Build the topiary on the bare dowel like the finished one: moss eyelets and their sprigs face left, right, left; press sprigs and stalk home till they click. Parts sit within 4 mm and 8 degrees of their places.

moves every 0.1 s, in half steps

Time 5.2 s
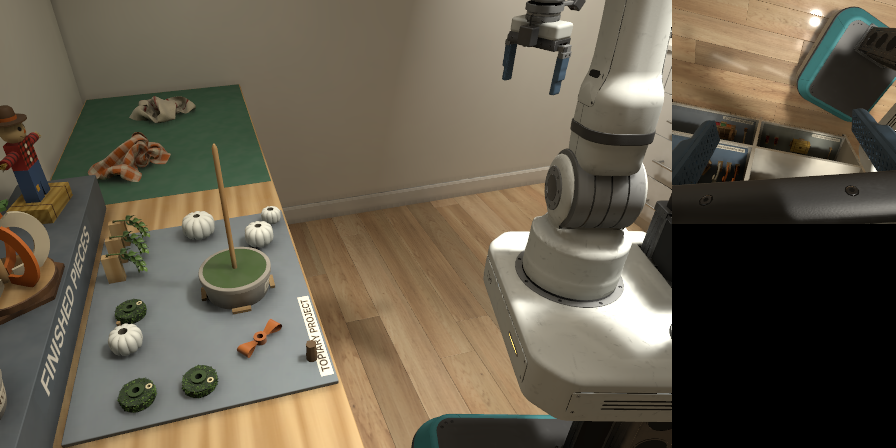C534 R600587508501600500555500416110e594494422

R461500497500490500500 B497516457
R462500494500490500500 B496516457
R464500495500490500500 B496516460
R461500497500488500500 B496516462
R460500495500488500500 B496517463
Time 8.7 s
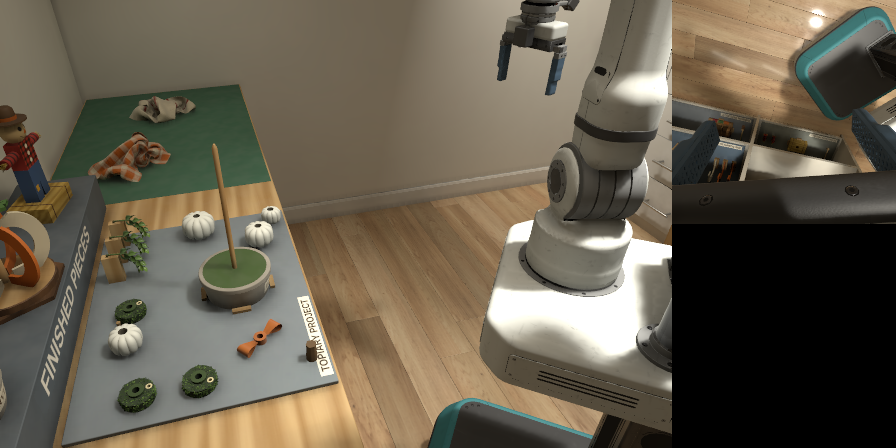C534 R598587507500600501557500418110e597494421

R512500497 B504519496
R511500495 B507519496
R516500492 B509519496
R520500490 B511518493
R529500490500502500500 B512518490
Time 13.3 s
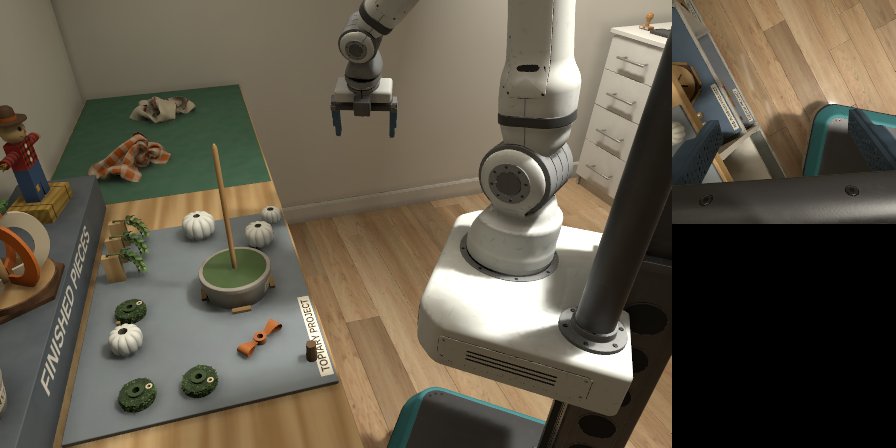C534 R511610502504593537599500489104e562495435

R379532499512466501500
R380532501512466501500
R378532502513466503500
R378532502513466503500
R379530499513466503500
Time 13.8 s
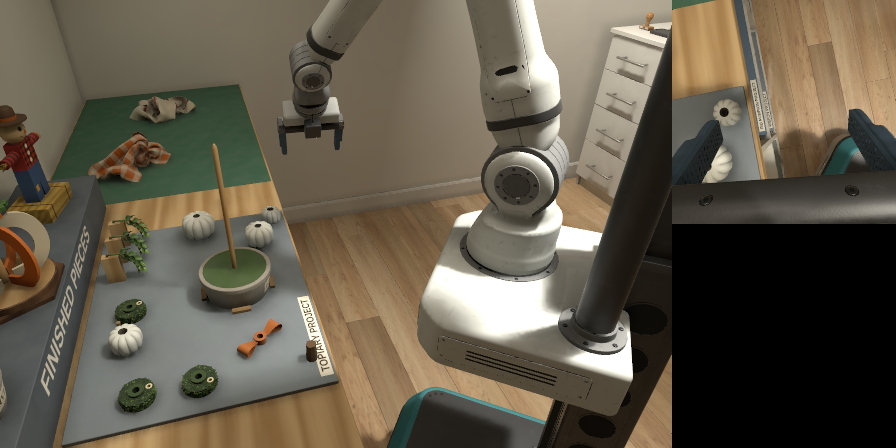C534 R481618501492589546598500518104e543500443

R377530496513466505500
R378530493514466506500
R377528489515466508500
R378526484515466508500
R378526479516468510500
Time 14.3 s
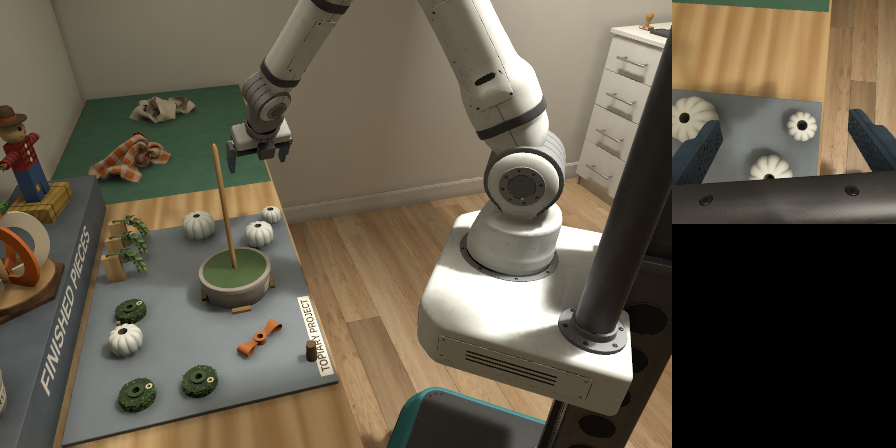C534 R451626498474582551589500545104e524509445

R379526475517468512500
R379528472518468514500
R388530472517470512500
R402534472515472513500
R428534480510480511500
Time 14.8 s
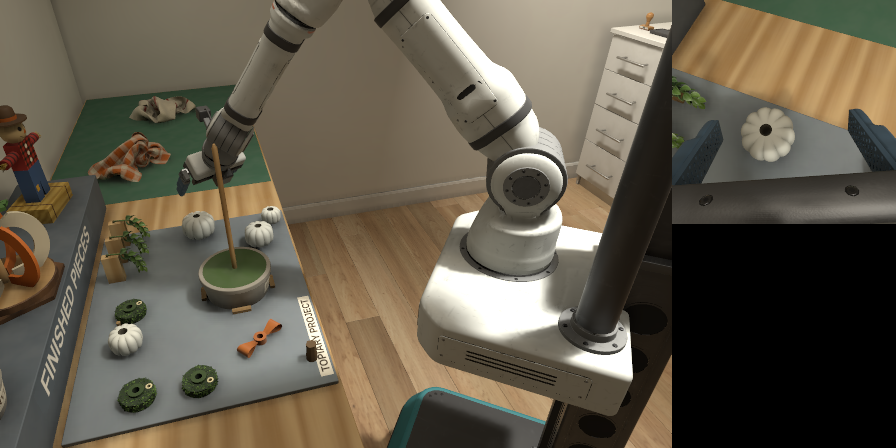C534 R423633490453571553574499567104e508520444

R456532488506488508500
R481520498
R494508501
hold
hold
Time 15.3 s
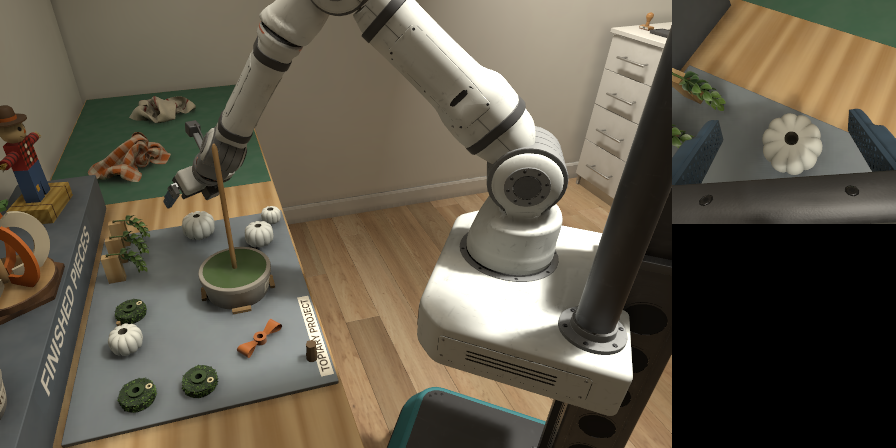C534 R417638489448568552571500571104e503525444

hold
R498518505500500500479
R496538511
R495562516
R494570514
R495574509
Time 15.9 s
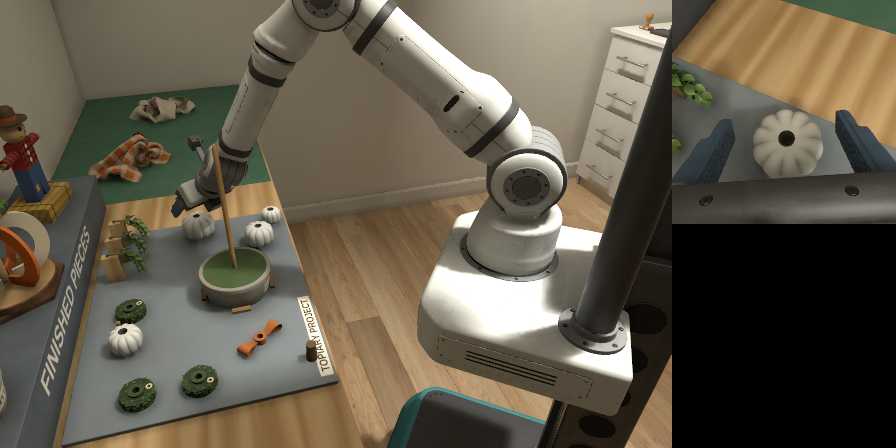C534 R416648491448568552571500571083e497532447

R500570504
R501558502
R500540500
R500520500
hold
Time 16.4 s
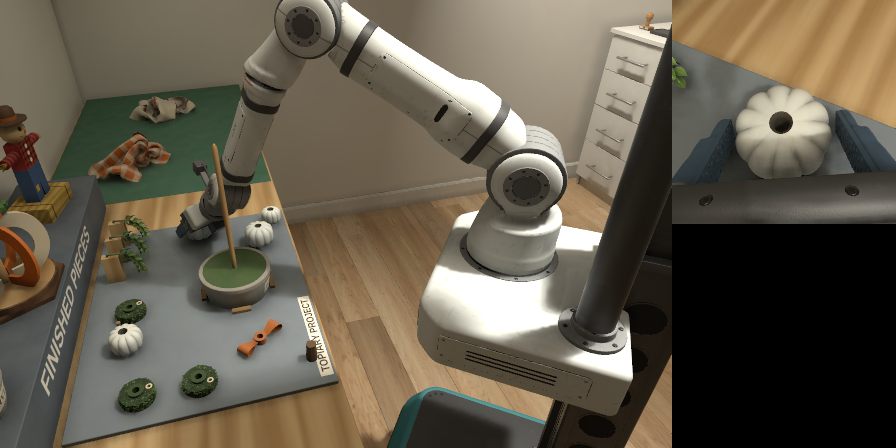C534 R415661492448568552571500571083e492541449

hold
hold
hold
R502500499500498500487
hold
R500500500500500500500
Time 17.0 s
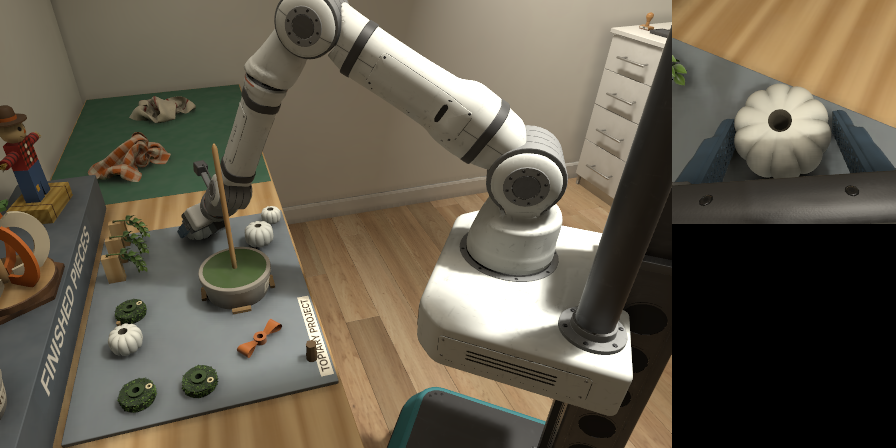C534 R416661492448568551570500571073e492541449

hold
hold
hold
R500490500500500500497
R500472500
R501444497498500496500
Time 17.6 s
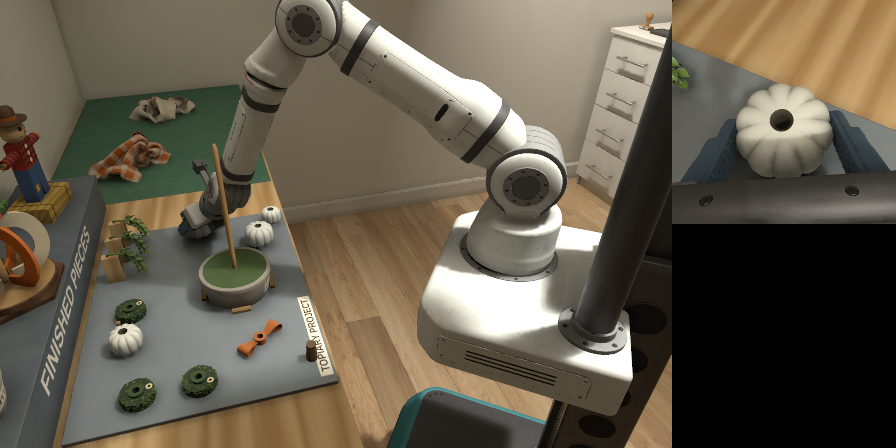C534 R415659492448568552570500571072e492540449

R503420492495500494500
R503410487491498491500
R505418482488498488500
R506426479487498486500
R505428473488500488500
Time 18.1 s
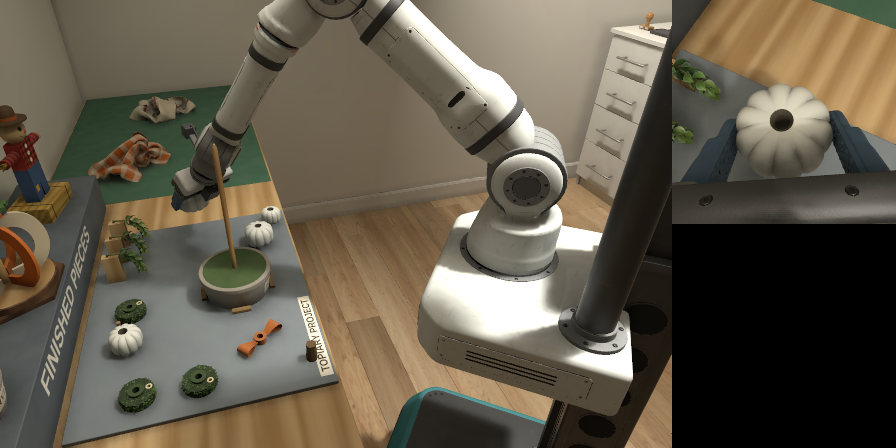C534 R416640489454576546570500572072e503525446

R507422463488500488500
R509420451488502488500
R509416437491504491500
R510416430496506495500
R510416426500508500500
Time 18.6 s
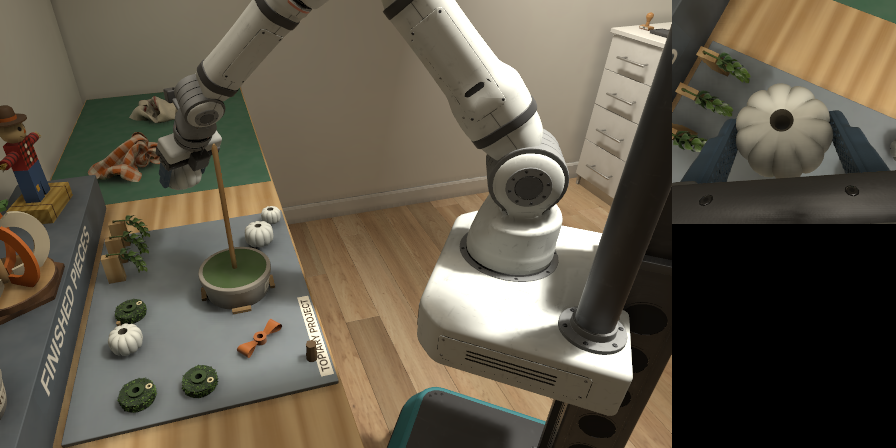C534 R418619476460582540572500570072e514514438

R512418425504510503500
R514420424506510504500
R516420423507508505500
R518422424508506507500
R523422424508506507500
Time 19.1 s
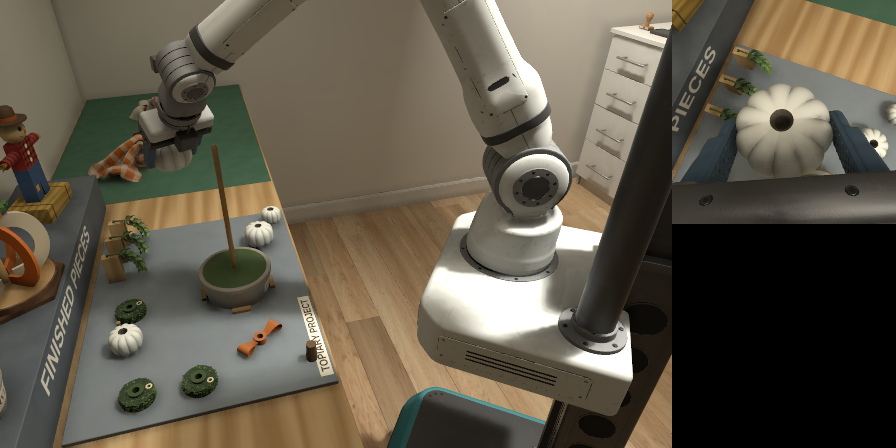C534 R422599457460579547576500565072e526506427

R529426423510508506500
R535430422510510506500
R543438421510510506500
R549444423510512506500
R555456426510512506500
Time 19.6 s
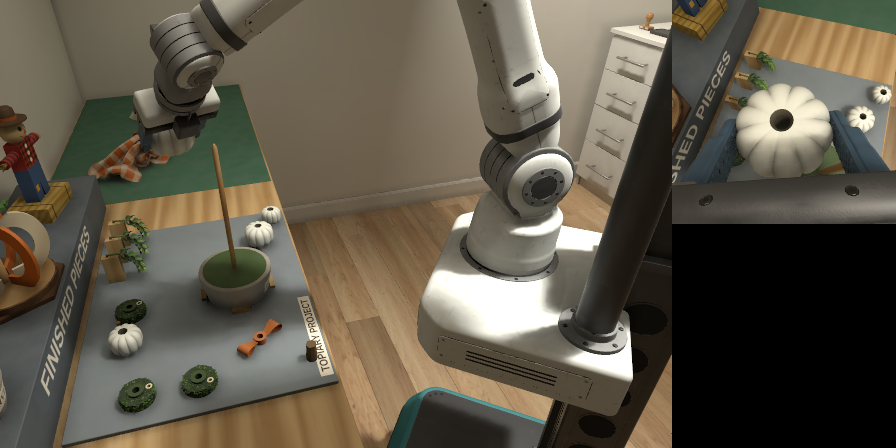C534 R432582437460572557581500558072e538500419

R554466433507512505500
R544480449505510502500
R532488469503508501500
R515496486
hold
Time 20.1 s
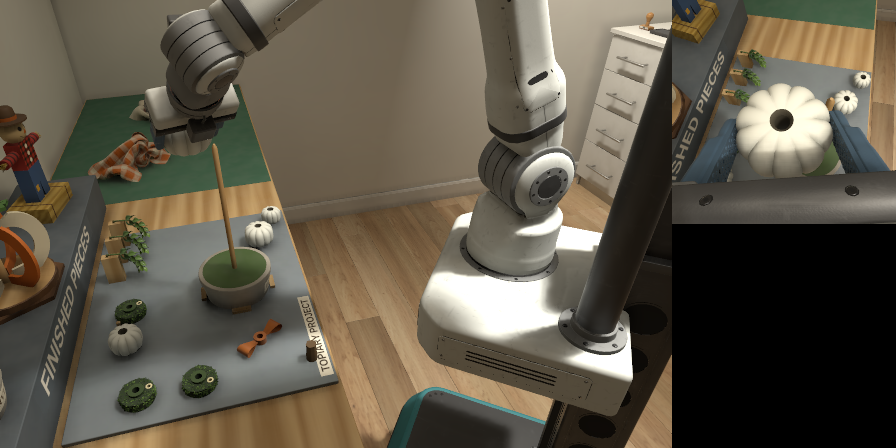C534 R442577426462568563586500552072e544499416

hold
hold
R505502520
R510502539
R518502565
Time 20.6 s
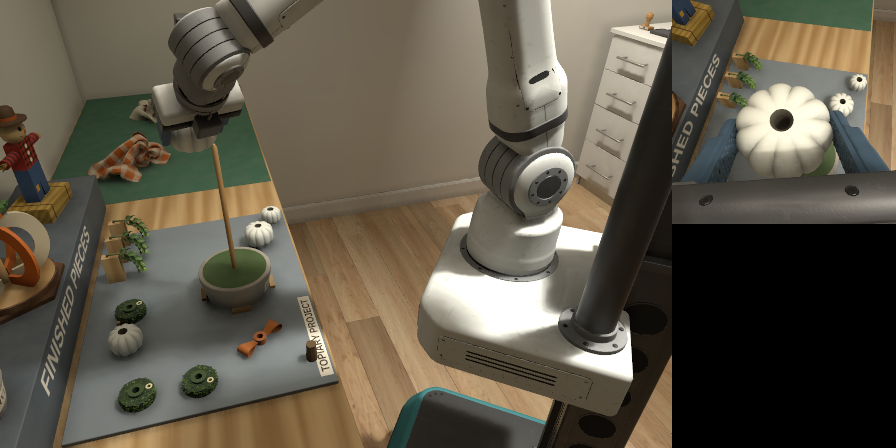C534 R443577431462568562586500552072e546498417

R522502572
R520508564
R516514546501500502500
R507524523
R502532508
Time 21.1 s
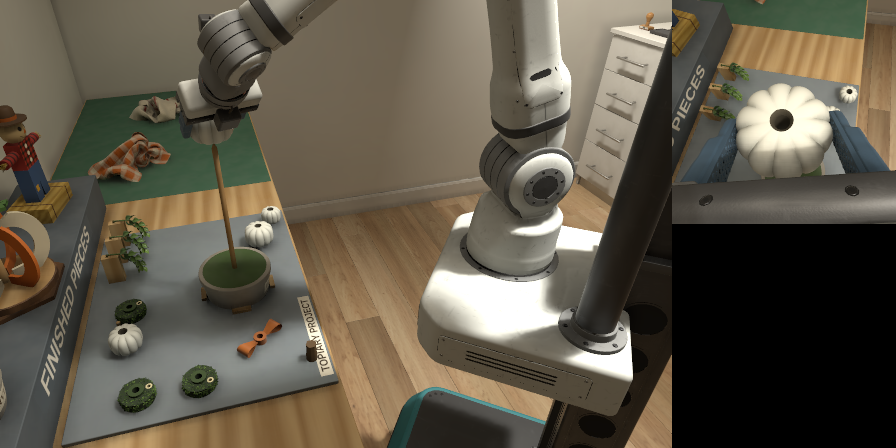C534 R447581443462568563585501552072e550497421

R500540500
R499546498
R500562500
R500582500
R500596500
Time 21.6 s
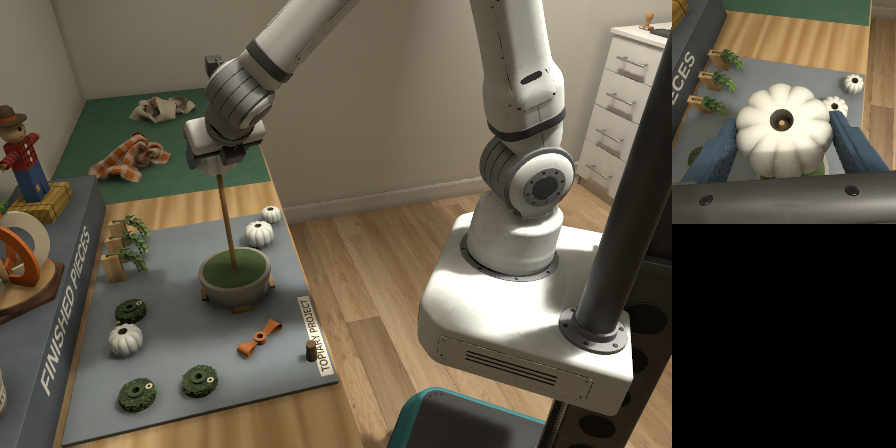C534 R446597443462568563586500552072e542499420

R500602500
R500602500
R500602500
R502602499
R502602499
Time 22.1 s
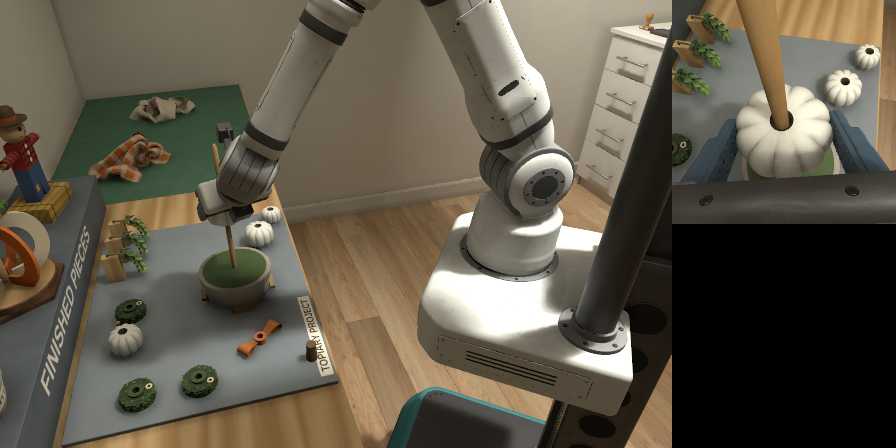C534 R446622443462568563586500552072e525507417

R500602500
R500600500
R500588500
R502570499
R502548499
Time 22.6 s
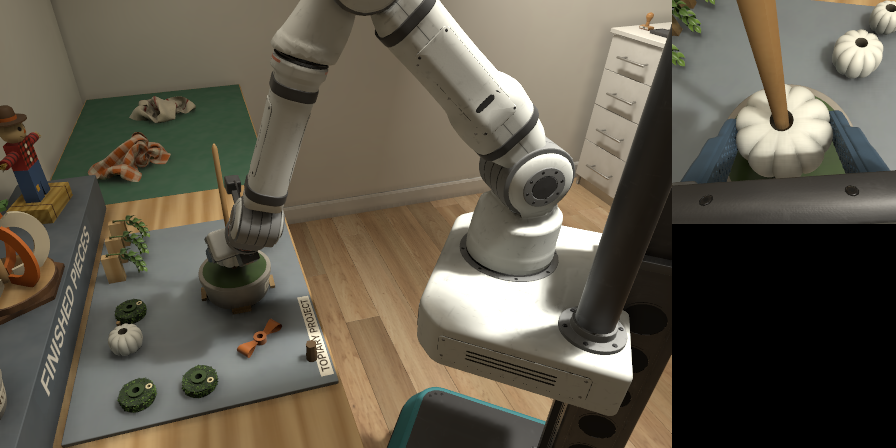C534 R446644443462568563586500552072e508519413

R500532500
R500516500
hold
hold
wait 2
R500500500500500500512
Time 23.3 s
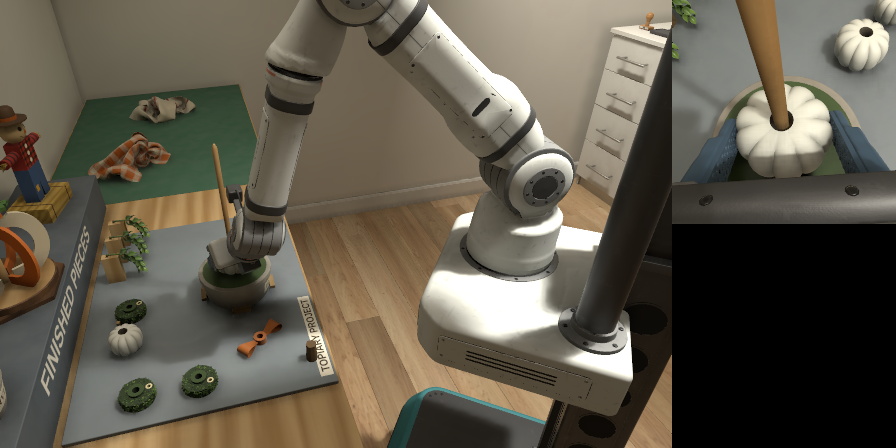C534 R446647443462568563585500552072e505522413

hold
hold
hold
hold
hold
R508488489
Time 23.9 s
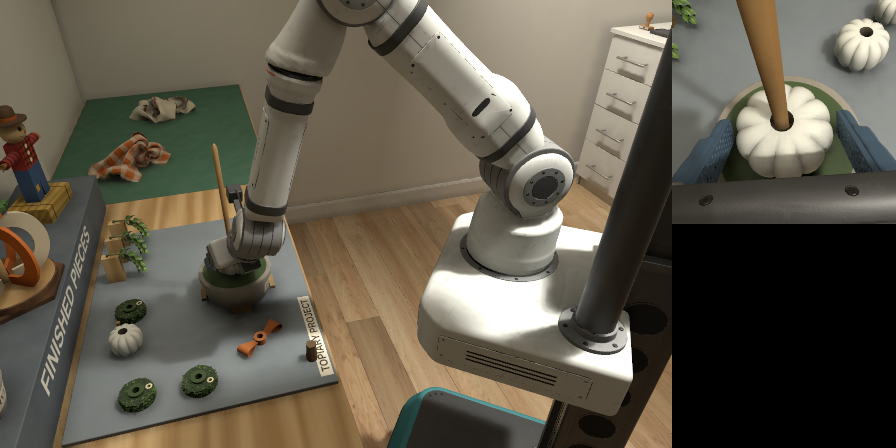C534 R446647443462568563585500552084e505522413

R514478473
R518478446
R516488423500498500500
R506504403500494500500
R494512394500492500500
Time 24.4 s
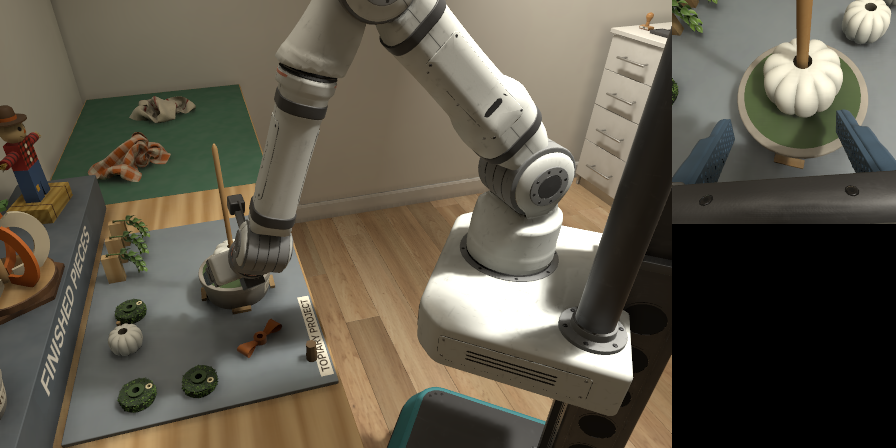C534 R450645425460568562584501554084e509520404

R484520390500492500500
R477520389500490500500
R474522388499490498500
R473524391499490498500
R473524395500490500500
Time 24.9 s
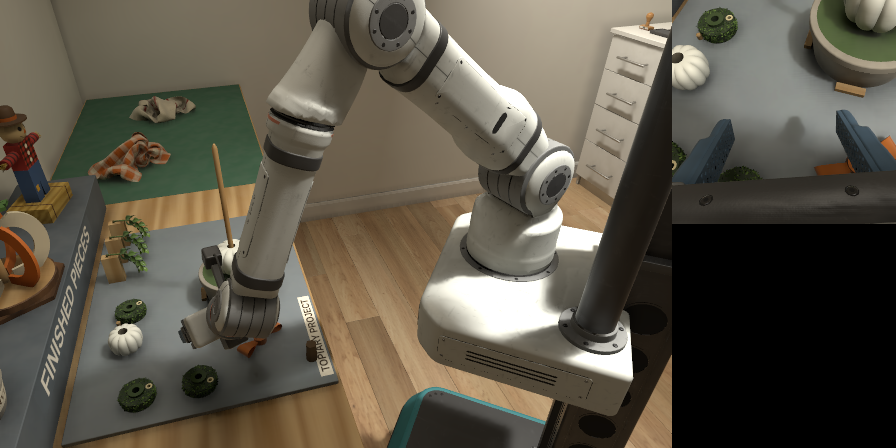C534 R444650398456568558580500560084e508528388

R477524404500490500500
R484522426498492501500
R488520453
R494514478500498500500
R498506492500498500500
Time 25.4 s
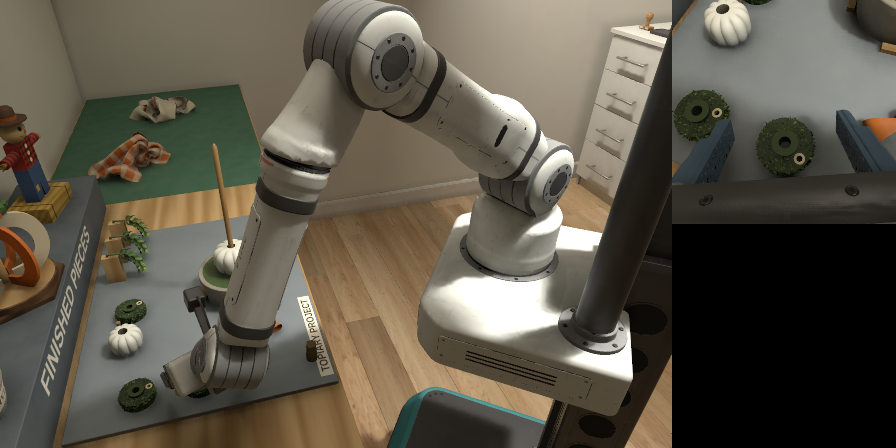C534 R441655384453568556577500564084e507535379

hold
R500498500
hold
R500510500500500500482
R500528500
R498542501
